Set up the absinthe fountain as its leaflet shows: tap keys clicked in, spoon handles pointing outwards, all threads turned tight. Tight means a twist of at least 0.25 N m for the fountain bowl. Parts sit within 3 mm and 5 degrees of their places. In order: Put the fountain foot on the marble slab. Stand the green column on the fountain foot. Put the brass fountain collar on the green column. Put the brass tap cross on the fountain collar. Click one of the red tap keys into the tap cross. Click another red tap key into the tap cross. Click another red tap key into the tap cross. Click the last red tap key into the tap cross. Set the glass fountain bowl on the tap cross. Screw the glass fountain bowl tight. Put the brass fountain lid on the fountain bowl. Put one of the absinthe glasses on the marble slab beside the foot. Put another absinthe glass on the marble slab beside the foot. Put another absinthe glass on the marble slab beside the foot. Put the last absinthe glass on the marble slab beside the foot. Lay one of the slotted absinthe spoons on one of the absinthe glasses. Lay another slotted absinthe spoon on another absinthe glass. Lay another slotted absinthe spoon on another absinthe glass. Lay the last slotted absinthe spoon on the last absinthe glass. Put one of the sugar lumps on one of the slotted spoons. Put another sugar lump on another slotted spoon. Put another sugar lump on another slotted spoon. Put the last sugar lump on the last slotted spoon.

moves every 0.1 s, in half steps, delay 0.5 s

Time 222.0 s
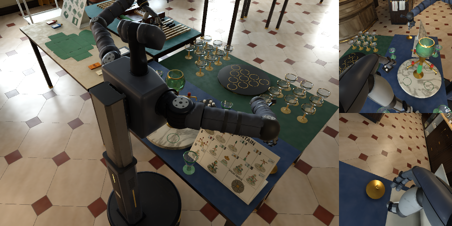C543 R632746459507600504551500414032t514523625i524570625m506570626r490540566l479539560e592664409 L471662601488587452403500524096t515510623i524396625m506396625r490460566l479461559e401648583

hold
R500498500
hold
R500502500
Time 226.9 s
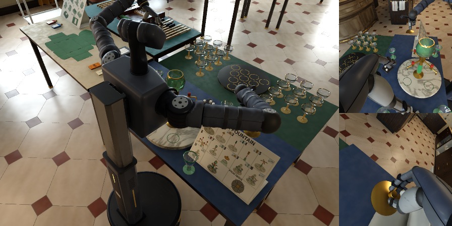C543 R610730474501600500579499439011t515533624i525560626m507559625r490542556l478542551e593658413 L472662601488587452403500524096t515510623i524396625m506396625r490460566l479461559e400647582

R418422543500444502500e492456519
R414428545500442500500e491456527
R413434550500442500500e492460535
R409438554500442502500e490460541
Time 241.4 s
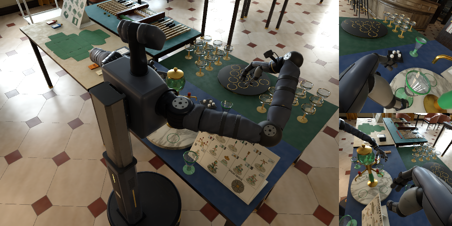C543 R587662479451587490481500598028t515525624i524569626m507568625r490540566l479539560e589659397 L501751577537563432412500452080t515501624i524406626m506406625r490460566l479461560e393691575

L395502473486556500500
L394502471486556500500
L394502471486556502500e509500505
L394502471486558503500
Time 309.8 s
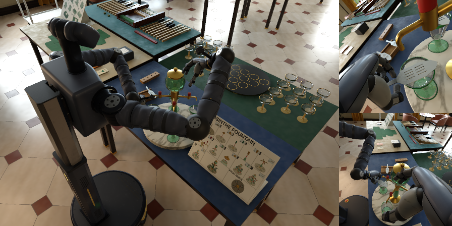C543 R522662483451587490479500598080t515499625i524594625m506594625r490541566l478539559e525654399 L464757531517598505502505400010t517472607i518438608m507456569r490459561l479460555e421687569

L494458499l500501501e503476506
hold
L500496500
hold
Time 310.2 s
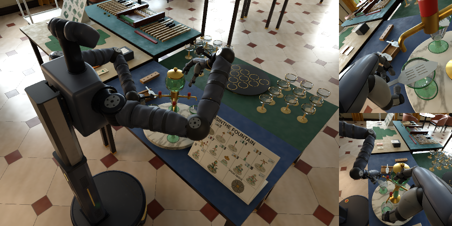C543 R522662483451587490479500598080t515499625i524594625m506594625r490541566l478539559e525654399 L463754530517598505502505400013t517473606i517433608m507457573r490460564l479460558e421686569

hold
L501500528500510502500
L504502560500520504500
L506506594498530504500e430448560
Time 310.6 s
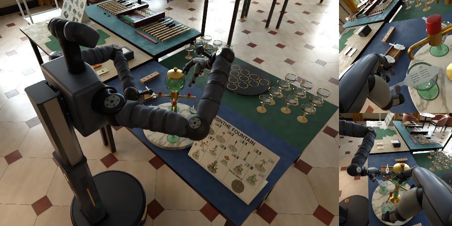C543 R522662483451587490479500598080t515499625i524594625m506594625r490541566l478539559e525654399 L462748530517598505502505400013t517473606i517433608m507457574r491460566l479461559e421683570

L506508614499538506500e412440564
L505506624499542508500e404440557
L507508624499542508500e402448547
L507516620501540506500e411468534
L505526618501538506500e426482522
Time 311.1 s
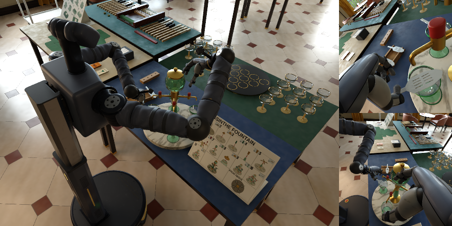C543 R522662483451587490479500598080t515499625i524594625m506594625r490541566l478539559e525654399 L463748536516599504494505400013t517473606i517433608m507457574r491460566l479461559e416679575

L500538615501538506500e435500515
L498548613502538504500e445518510
L496558609502538504500e452530507
L498560609503540506500e470536501
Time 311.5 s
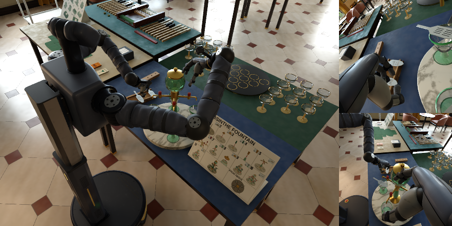C543 R522661483451587490479500598080t515499625i524594625m506594625r490541566l478539559e525654399 L464751565510599499462503408013t517473606i517433608m507457574r491460566l479461559e393666588

L497566603503542506500e490532497
L498566591504540504500e510538495
L498568561504528502500e515550492
L499560532502514500500e515546490
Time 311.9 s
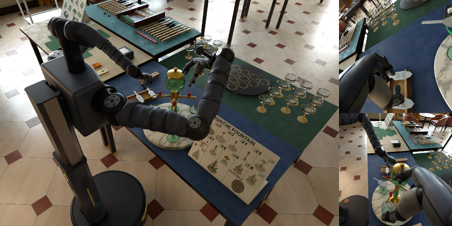C543 R522662483451587490479500598080t515499625i524594625m506594625r490541566l478539559e525654399 L465758586505600498440502420013t517473606i517433608m507457574r491460566l479461559e383666590

L501536510
L500514500
hold
L500500500500500500500
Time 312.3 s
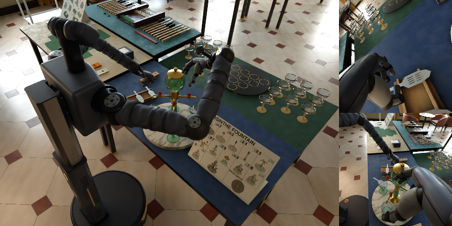C543 R522662483451587490479500598080t515499625i524594625m506594625r490541566l478539559e525654399 L464772608501600499419500441013t517473606i517433608m507457574r491460566l479461559e381673590

L500500500
hold
L500504500
L500522500
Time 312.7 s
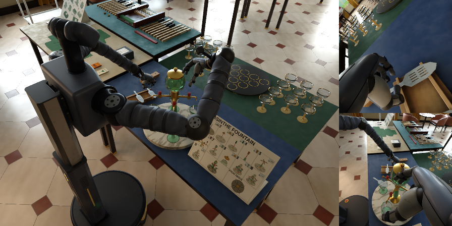C543 R522662483451587490479500598080t515499625i524594625m506594625r490541566l478539559e525654399 L464780612501600500415500447013t517473606i517433608m507457574r491460566l479461559e383679589

L502540500500500502500
L502540500
L502528500t500496500i500504500
L500514502t500495500i501505500
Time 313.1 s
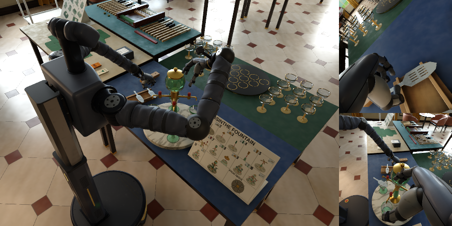C543 R522662483451587490479500598080t515499625i524594625m506594625r490541566l478539559e525654399 L464780612501600500415500447013t517473606i517433608m507457574r491460566l479461559e383679589

L500506500i501505500
Li501505500
Lt500499500i500505500
Lt500498500i500505500
